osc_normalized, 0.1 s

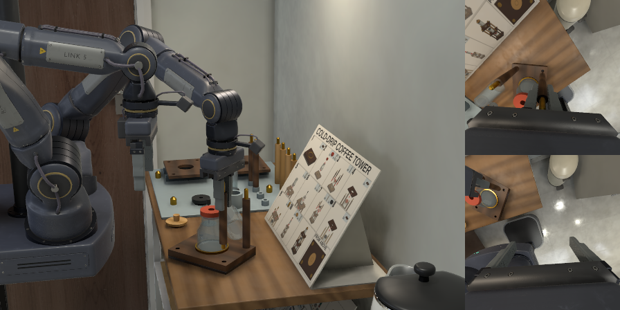R 241 -336 293, 0 0 -100, -20 -98 0, 110. L 422 -205 170, 0 1 -100, -70 -71 -1, 18. Base. Camera 172 -1631 712, 18 94 -28, 98 -19 -1

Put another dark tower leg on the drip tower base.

[0.000, 0.000, 0.000, 0.000, 0.000, 0.000, -1.00, 0.000, -0.001, -0.039, 0.000, 0.000, 0.000, 0.84, 0.000, 0.000, 0.000]
